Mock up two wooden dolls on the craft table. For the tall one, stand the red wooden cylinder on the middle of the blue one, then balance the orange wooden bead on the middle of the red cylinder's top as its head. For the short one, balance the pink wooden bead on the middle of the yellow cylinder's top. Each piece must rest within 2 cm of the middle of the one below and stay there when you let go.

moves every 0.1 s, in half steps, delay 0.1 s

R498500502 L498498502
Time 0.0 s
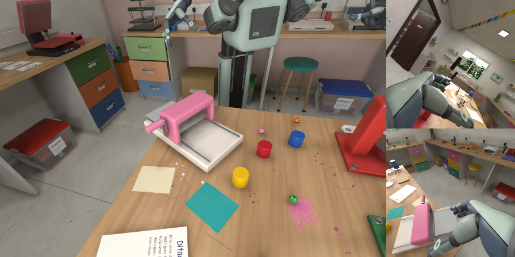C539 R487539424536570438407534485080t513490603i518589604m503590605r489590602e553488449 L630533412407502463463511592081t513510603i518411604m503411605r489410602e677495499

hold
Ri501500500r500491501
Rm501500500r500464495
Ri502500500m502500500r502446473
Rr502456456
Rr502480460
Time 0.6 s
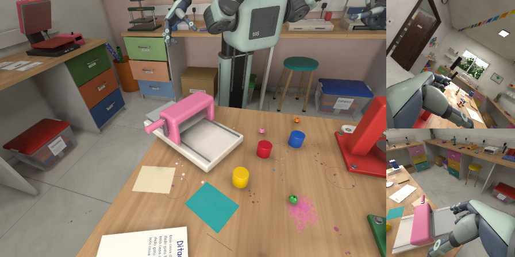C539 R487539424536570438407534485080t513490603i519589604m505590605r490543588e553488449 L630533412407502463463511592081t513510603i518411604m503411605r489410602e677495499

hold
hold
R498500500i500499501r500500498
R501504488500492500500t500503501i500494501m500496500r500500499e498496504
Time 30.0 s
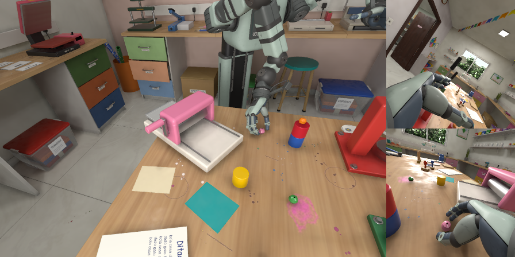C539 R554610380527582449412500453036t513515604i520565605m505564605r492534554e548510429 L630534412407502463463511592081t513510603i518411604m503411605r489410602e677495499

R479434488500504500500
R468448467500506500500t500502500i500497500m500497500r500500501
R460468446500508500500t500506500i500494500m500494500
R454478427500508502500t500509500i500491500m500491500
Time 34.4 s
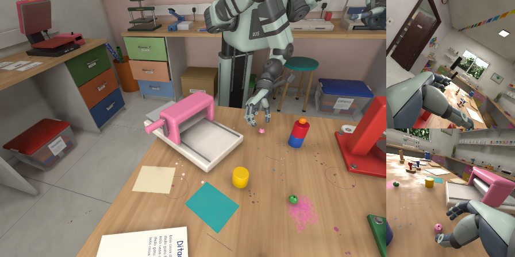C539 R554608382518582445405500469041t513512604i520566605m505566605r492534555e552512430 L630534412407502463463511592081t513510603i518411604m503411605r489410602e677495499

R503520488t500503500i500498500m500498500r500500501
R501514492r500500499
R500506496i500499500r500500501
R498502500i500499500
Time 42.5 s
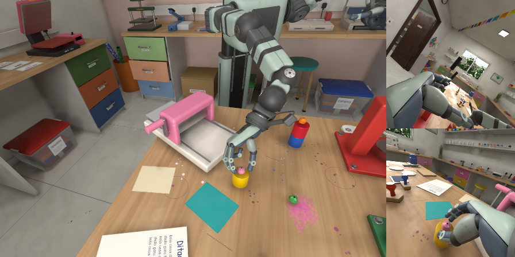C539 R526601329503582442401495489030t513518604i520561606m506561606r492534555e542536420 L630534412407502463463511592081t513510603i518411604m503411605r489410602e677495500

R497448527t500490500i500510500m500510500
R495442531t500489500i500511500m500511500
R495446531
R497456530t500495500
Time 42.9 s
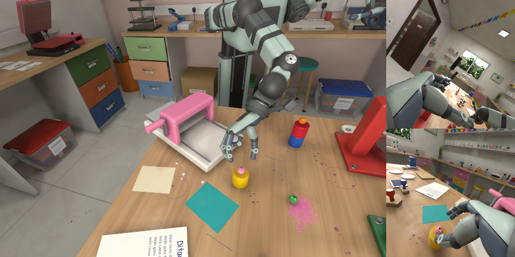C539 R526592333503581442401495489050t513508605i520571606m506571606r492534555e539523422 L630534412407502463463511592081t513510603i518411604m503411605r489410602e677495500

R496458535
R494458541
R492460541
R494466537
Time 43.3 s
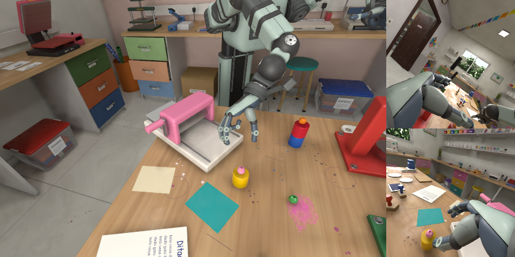C539 R525582341503581442401495489059t513503605i520575606m506575606r492534555e535508426 L630534412407502463463511592081t513510603i518411604m503411605r489410602e677495500

R496478523
hold
hold
hold
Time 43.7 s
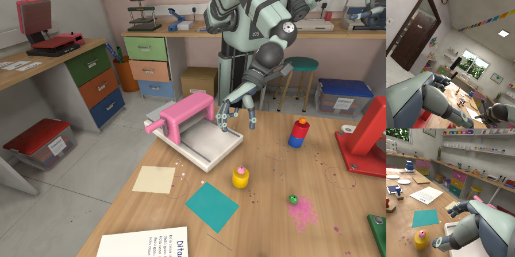C539 R525578344503581442401495489059t513503605i520575606m506575606r492534555e534505428 L630533412407502463463511592081t513510603i518411604m503411605r489410602e677495500

hold
hold
hold
hold
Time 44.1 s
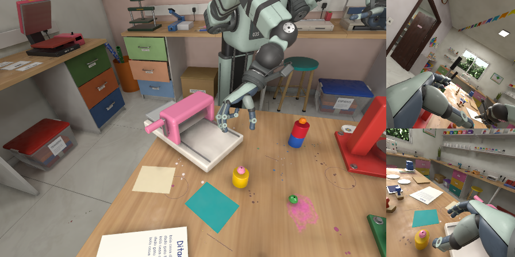C539 R525578344503582442401495489059t513503605i520575606m506575606r492534555e534505428 L630534412407502463463511592081t513510603i518411604m503411605r489410602e677495500

hold
hold
hold
hold
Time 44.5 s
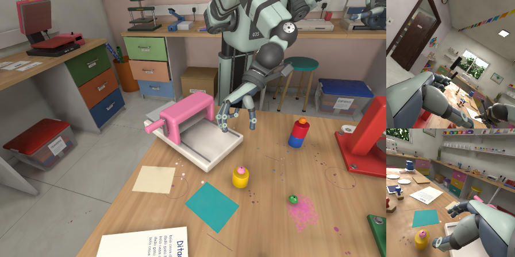C539 R525578344503582442401495489059t513503605i520575606m506575606r492534555e534505428 L630534412407502463463511592081t513510603i518411604m503411605r489410602e677495500

done
